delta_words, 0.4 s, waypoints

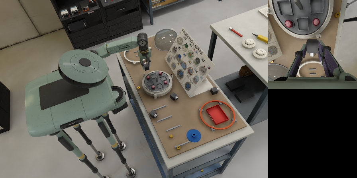R -76 1184 1092, 0 100 1, -96 0 -28, 33. Base. Camera 1312, -11 80 59, 99 14 0

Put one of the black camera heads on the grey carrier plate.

R right 49 down 10 near 51 tipnear 1 ccw 3 close 9 B500500500
